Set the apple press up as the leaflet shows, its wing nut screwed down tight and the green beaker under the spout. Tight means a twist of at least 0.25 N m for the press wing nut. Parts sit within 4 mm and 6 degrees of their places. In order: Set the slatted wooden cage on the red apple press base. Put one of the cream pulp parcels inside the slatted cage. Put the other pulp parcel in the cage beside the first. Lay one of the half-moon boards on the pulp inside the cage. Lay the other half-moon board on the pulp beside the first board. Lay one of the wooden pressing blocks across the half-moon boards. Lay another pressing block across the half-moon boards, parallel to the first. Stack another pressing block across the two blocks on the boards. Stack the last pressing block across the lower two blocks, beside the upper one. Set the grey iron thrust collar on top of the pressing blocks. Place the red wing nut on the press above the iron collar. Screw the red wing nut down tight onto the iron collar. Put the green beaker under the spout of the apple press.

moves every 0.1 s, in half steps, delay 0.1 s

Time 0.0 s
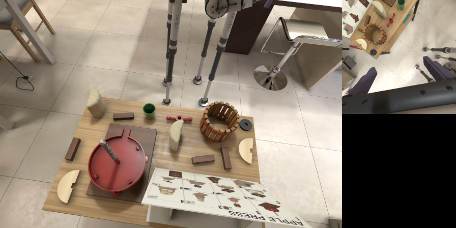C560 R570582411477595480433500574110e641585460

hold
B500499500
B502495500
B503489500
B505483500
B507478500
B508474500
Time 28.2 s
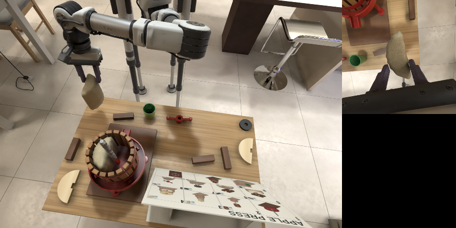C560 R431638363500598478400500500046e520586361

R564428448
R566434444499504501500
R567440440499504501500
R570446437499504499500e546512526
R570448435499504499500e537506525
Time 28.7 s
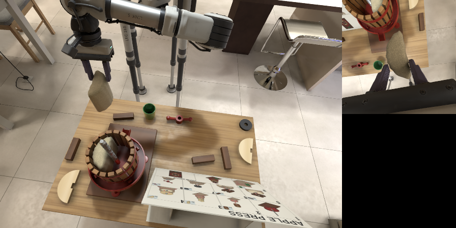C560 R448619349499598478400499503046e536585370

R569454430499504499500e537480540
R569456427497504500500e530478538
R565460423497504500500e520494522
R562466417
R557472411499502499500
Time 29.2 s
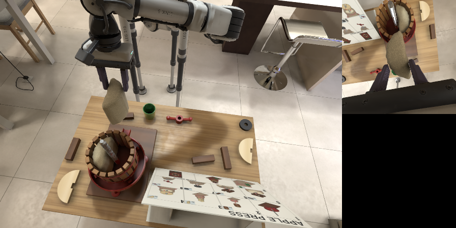C560 R467607330498598478400500508046e544584378

R547478407499504499500
R522492406
R496504411497502500500
R477516431497502500500
R466524455
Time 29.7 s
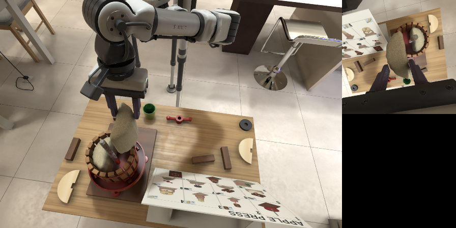C560 R476605306498598479401500510046e539584373

R468526475
R476520489
R487510498
hold
hold
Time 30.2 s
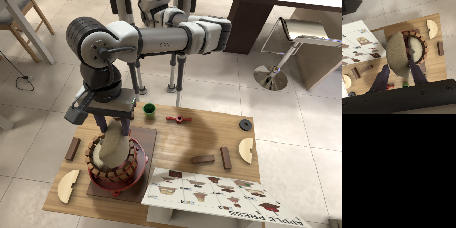C560 R470610299498598478401500511046e534586368

R493510501497502500500
R487524501496502501500
R490540501
R496550501e513532496
R499558501
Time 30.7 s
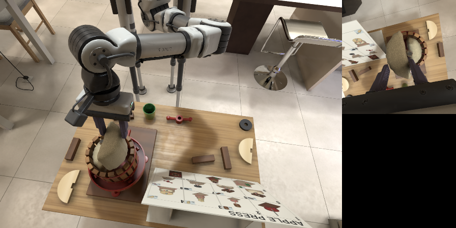C560 R468616299497597477401500511046e535589368

R499558501
R500556503
R499552501499502501500
R500544500
R500534500
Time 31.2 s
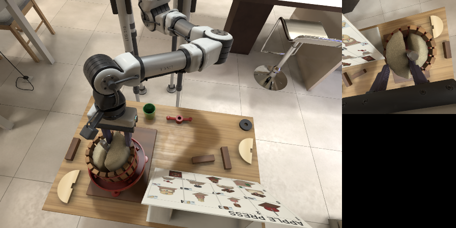C560 R469632299497597476401500511046e539597368

R499522501
R499514501500500500500
R499506501
R500504500500500500518
hold
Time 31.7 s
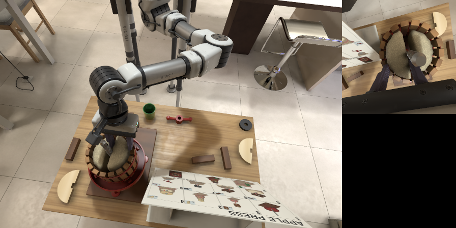C560 R469638299497597477401500512046e540601368

hold
hold
hold
hold
R500500500
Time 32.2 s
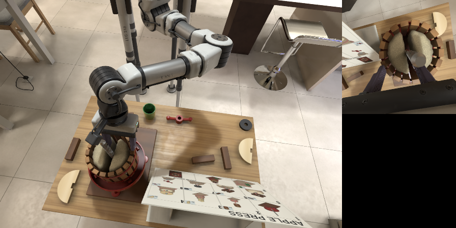C560 R468638299497597477401500512064e539601367

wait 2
R506496500501500499512
R513492499503500500536
R523492498
R530496497500498500540
R530500497500498500533
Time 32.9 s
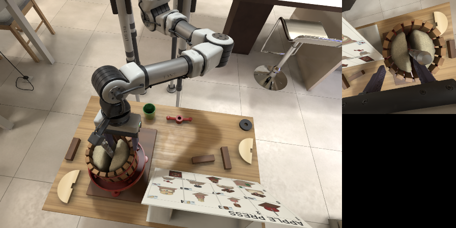C560 R471637299497597478401500512073e541600368

R524502497500500500523
hold
R504502499
R500510500
R500518500
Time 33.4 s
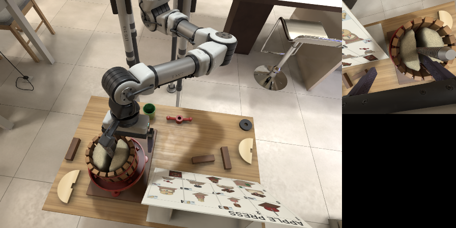C560 R476637298497597477401500511110e543601370

R500524500
R500528500
R500526500
R500520500
R500512500
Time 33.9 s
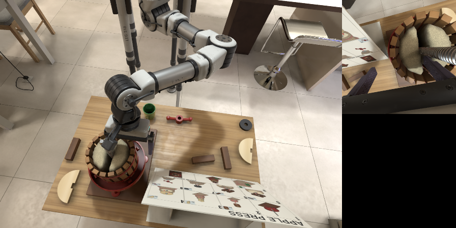C560 R476644298497597477401500511110e544604370

hold
hold
hold
R500502500
R500506500501500499500
R500510500
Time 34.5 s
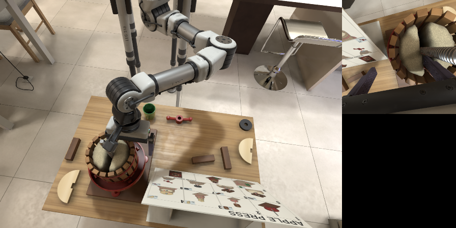C560 R476645298497597478401500511110e544604370

R500512500
R501512499
R501512499
R500512500
R501510501
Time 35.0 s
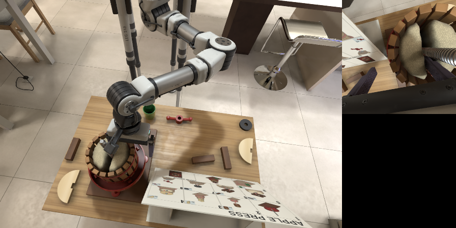C560 R476649298498598478401500511110e544606370

R501510501
R500512500
R497512500e503516500
R499512501
R500512500
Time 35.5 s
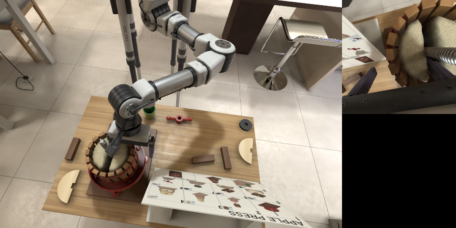C560 R476652298498598478401500511110e545608370

R500510500
R500510500
R500510500
R501508499
R501506499
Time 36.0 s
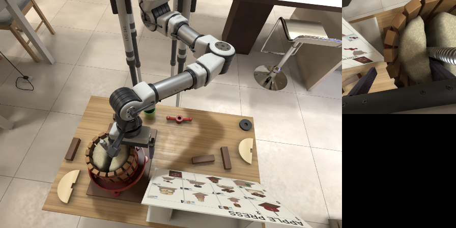C560 R476654298498598478401500511110e545610370

R503504500
R504502502
R506500500
R506500500
hold
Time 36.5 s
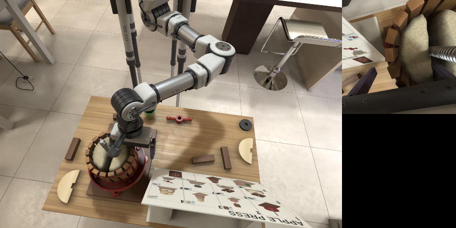C560 R477655298498598478401500511110e545610370

R503502500
hold
hold
R499500499
R497496497
R497486500497500500500
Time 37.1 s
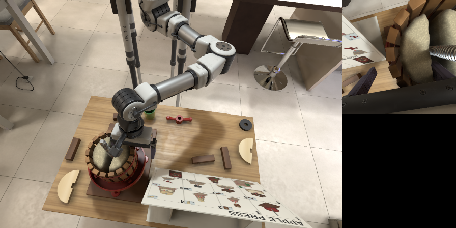C560 R477655298498598478401500511110e546610371

R499472501
R499458501
R499448499
R500444500
R500446500
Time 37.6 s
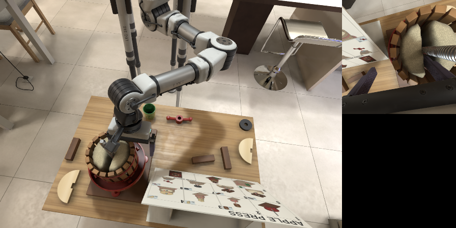C560 R477645298497597477401500511110e545606371

R500454500
R499468501
R500482500
hold
hold
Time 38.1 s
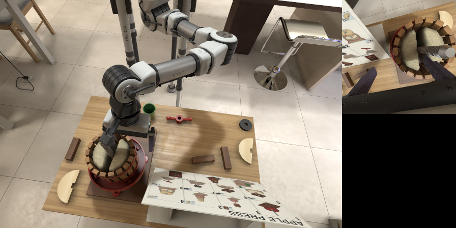C560 R477636298497597477401500511110e544600371

hold
R494482505
R485462511500498500474
R465446521497500500500
R442444529494500500500
R421452527494500500500
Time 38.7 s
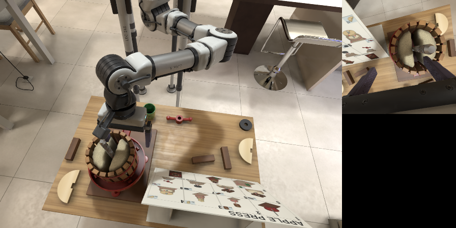C560 R473629301497597476401500511110e542596370

R409464519494500500500
R401480505493500501500
R398494494491500503500e431492464
R400508481491502503500
R405520471491502503500
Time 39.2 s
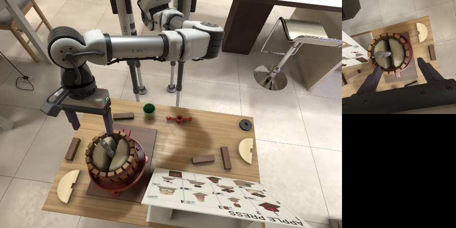C560 R449621304497595470401501511084e527589363

R412534464491500503500
R416546460490500501500
R425558458489502502500
R434568458489502502500
R445576461489500502500
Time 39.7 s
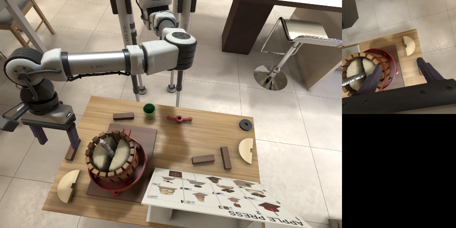C560 R425631295496593462401500511084e508593355

R452584463491500503500
R462590468491502503500
R468594472491502503500
R477594478491500503500
R484590485493500501500
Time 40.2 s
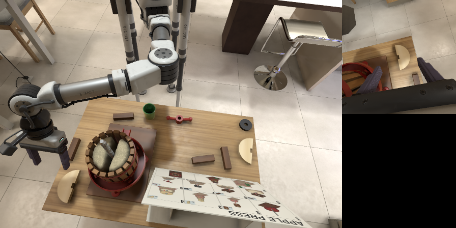C560 R413654286495589455401500512084e498604351

R490580490
R493568493496500501500
R499552496
R501538499
R501520499
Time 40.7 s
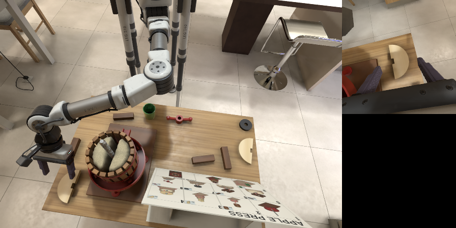C560 R410674283495587451401500511084e495614350

R500508500
hold
hold
R500524500
R500548500499500501500
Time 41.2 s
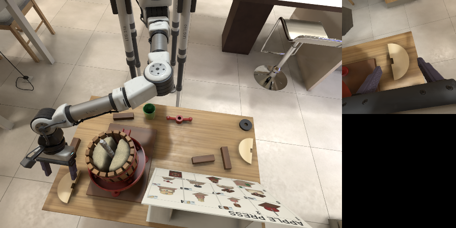C560 R410677283494587451401500511084e495616350

R500560500
R500556500
R500544500
R500532500
R500518500
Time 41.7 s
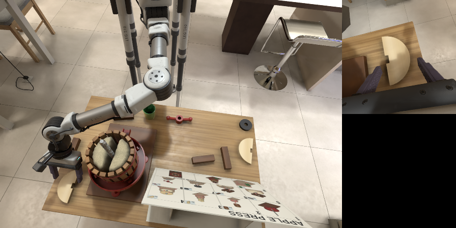C560 R410691283494587450401500511084e495623350

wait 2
R500498500500500500460
R500500500500500500460
R500500500500500500460
hold
R500500500500500500460
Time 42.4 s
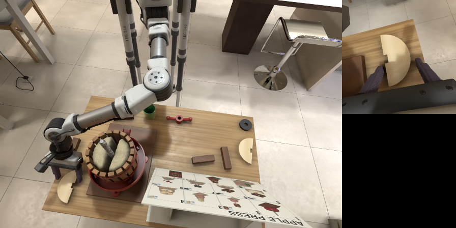C560 R410692283494587450401500511069e494624350

R500500500500500500460
R500496500500500500490
R499478501500500500490
R498456504500500500490
R497432514
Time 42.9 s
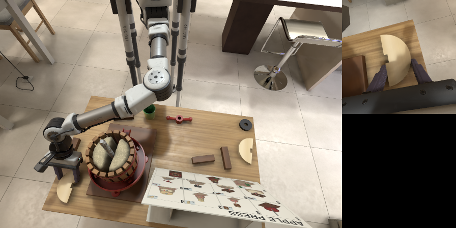C560 R410691283494587450401500511056e495623350

R496416525
R499406531499500499500
R506406536
R516408537
R524408535
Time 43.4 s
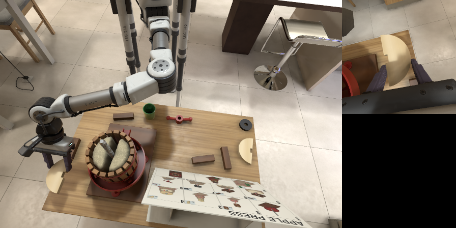C560 R410668290494586450401500512056e498611350

R534410531
R543414528
R556418525
R563422521
R572430515
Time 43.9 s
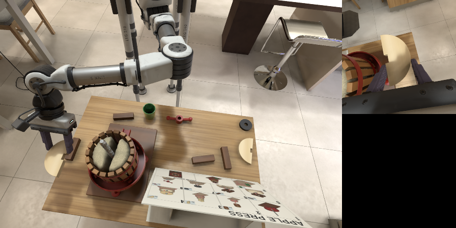C560 R420644298494586450401500512056e510598354

R579438511501498499500
R583450507
R581466504
R572488501
R558504501
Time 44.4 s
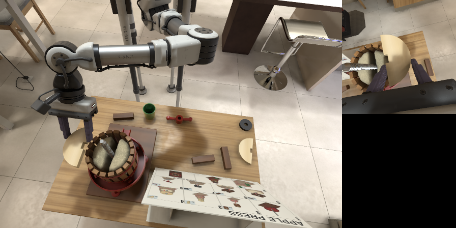C560 R441629301494587450401500511056e527592363

R537516498e531518512
R520520498
R507514499
hold
hold
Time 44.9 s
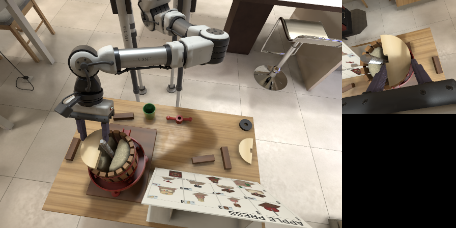C560 R450632301494587450401500511056e535595366

R500500500
R503502500
R508506500
R516510499500502500500
R518516499
R514520500
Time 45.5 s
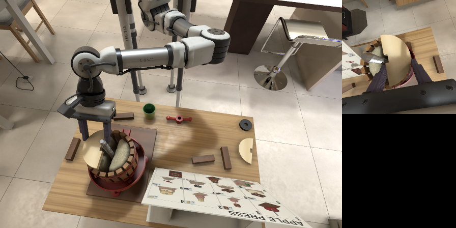C560 R452633301494587450401500512056e536596367

R506518500
R503514500
hold
R500502500
hold
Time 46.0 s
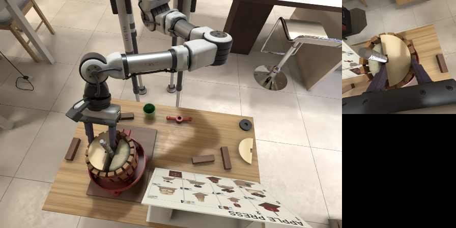C560 R454637301494587450401500512056e539598367

hold
R500500500500502500510
hold
hold
hold
R500496500
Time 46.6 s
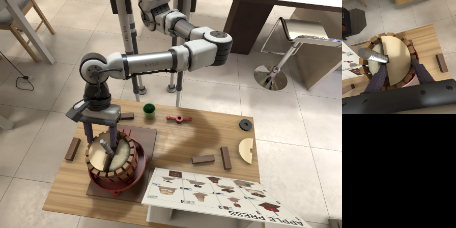C560 R453637301494587450401500513066e539598367

R503478503500498500500
R511458506500494500518
R540454520501482499500
R571466532503468500500
R589486537504458502500
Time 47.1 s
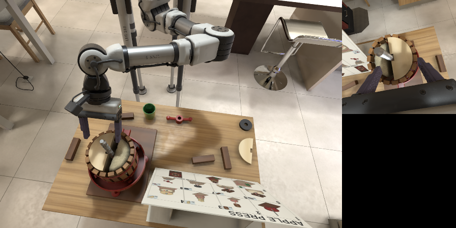C560 R457630303497587450400500506084e540594370

R596506539506454500500
R595518534506452500500
R591524530506450500500
R585524524507450502500
R580524521506452503500
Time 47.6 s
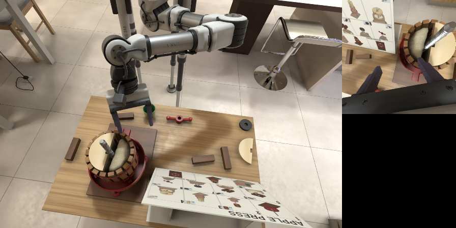C560 R482631312516589457406500465084e551591381

R577524518506452503500e523512522
R574524518506450503500
R573524517504450502500
R572526515503452503500
R569526512504452504500e512480527
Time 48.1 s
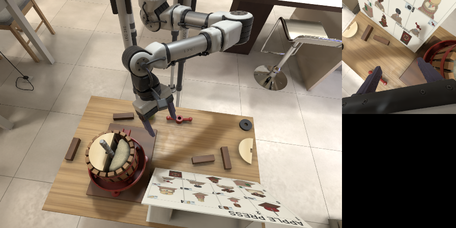C560 R503638318530591472432500427084e557593387

R566524512504452504500e509474527
R565522511501452504500
R565524508501452504500
R565526508503452506500
R563524506501452504500
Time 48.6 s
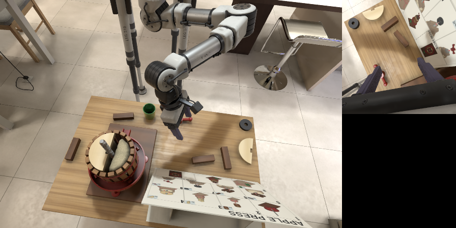C560 R521644321535593489471500404084e561591394

R563524506500452506500
R562524505500452506500
R562526502500452506500e507496513
R564526501498452504500e502486511
R565526499498452504500
